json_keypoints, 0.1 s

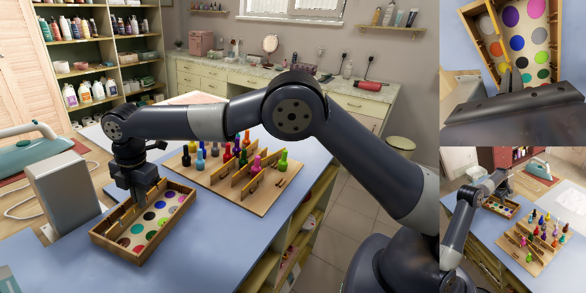R 648 263 49, 0 0 -100, -97 -25 0, 3. Base. Camera 205 499 492, 53 -68 -51, -78 -63 2
{"arm": {"points": [647.9, 263.1, 169.0, 659.5, 265.4, 49.1, 637.2, 259.8, 49.0]}, "base": [0.0, 0.0, 0.000]}

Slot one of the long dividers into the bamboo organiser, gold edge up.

{"arm": {"points": [647.2, 263.6, 157.6, 666.1, 267.5, 37.6, 629.2, 258.2, 37.6]}, "base": [0.0, 0.2, 0.000]}
